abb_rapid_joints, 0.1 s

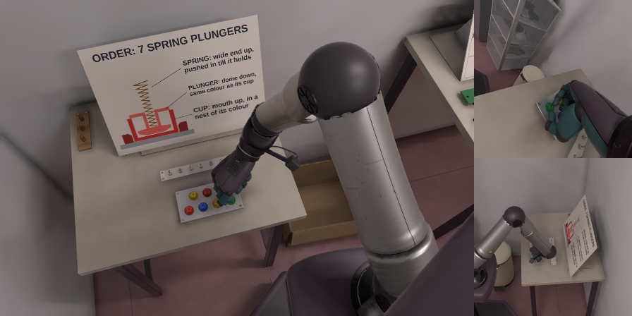R joints -29 46 -6 106 -124 -58 29, 349 266 20, -4 9 -99, -65 75 10, 4, tips 17 33 107, 18 60 106, 7 43 74, -10 40 66, -22 39 60. Torso joints 647. Base. Camera -7 271 898, 47 -3 -88, -10 -100 -2
MoveAbsJ [-28.6,46.3,-5.7,105.7,-123.5,-58.1,28.8], vmax, fine, tool0;
g_MoveTo 3.9;
Set_thumb [17.4,32.8,106.5];
Set_index [18.4,60.1,106.5];
Set_middle [6.7,43.2,73.9];
Set_ring [-9.5,39.9,66.0];
Set_little [-21.7,38.8,59.7];
Set_torso [646.6];
Set_base [0.0,0.0,0.0];

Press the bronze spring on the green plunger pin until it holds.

MoveAbsJ [-28.7,45.9,-5.8,105.7,-123.7,-58.3,29.2], vmax, fine, tool0;
g_MoveTo 4.2;
Set_thumb [17.5,32.9,106.5];
Set_index [18.0,60.5,108.1];
Set_middle [6.7,43.3,74.1];
Set_ring [-9.6,39.9,65.9];
Set_little [-21.5,38.8,59.8];
Set_base [-0.2,-0.2,0.0];
